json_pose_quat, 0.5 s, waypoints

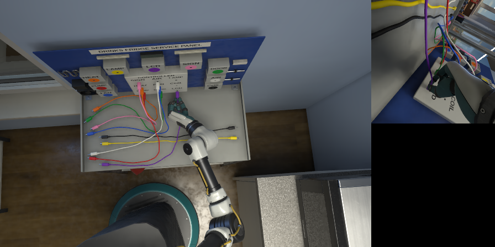R 537 -356 86, 92 -27 -29, 25 96 -12, 0, tips 15 40 124, 16 55 125, 6 44 72, -10 41 64, -21 39 58. Base. Camera 236 -290 1270, 17 -6 -98, -32 -95 0
{"arm": {"position": [0.537, -0.356, 0.086], "rotation": [0.583, 0.064, 0.800, -0.124], "gripper": 0.000, "thumb": [0.015, 0.040, 0.124], "index": [0.016, 0.055, 0.125], "middle": [0.006, 0.044, 0.072], "ring": [-0.010, 0.041, 0.064], "little": [-0.021, 0.039, 0.058]}, "base": [0.000, 0.000, 0.000]}

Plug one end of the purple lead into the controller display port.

{"arm": {"position": [0.545, -0.359, 0.089], "thumb": [0.020, 0.079, 0.103], "index": [0.024, 0.016, 0.103], "middle": [0.006, 0.044, 0.067], "ring": [-0.010, 0.040, 0.059], "little": [-0.021, 0.039, 0.053]}}
